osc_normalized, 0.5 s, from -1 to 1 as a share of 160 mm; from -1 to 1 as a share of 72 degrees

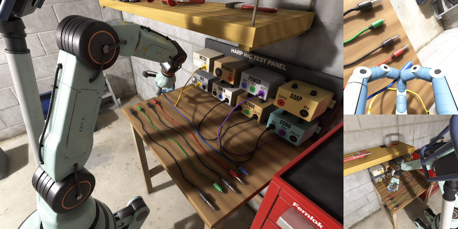R 454 289 78, -3 51 -86, 86 46 23, 3, tips 0 -10 131, 7 4 128, -8 6 132. Base. Camera 96 -428 535, 40 70 -60, 84 -53 -6

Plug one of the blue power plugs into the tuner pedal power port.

[0.147, -0.582, 0.292, -0.090, 0.014, -0.529, 1.00, 0.000, 0.021, -0.005, -0.029, -0.013, -0.007, 0.027, -0.012, -0.015, 0.000, 0.000, 0.000]
